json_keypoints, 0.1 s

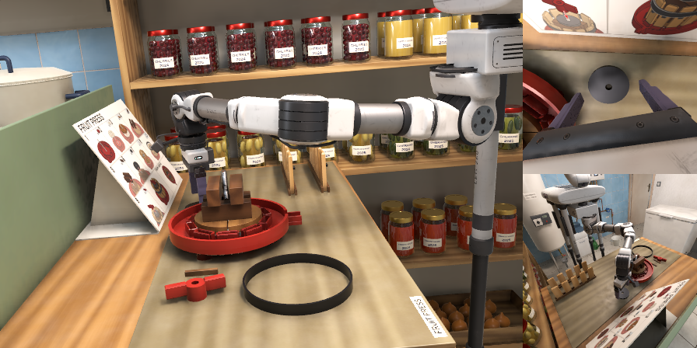R 823 -160 49, 0 0 -100, 28 -96 0, 100. Base. Camera 669 1052 432, 0 -96 -27, -100 2 -8
{"arm": {"points": [823.4, -159.0, 168.7, 806.4, -101.9, 48.5, 839.5, -217.2, 48.9]}, "base": [0.0, 0.0, 0.000]}

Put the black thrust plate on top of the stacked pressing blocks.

{"arm": {"points": [822.7, -156.9, 153.1, 805.7, -99.7, 32.9, 838.7, -215.1, 33.3]}, "base": [0.0, -0.1, 0.000]}
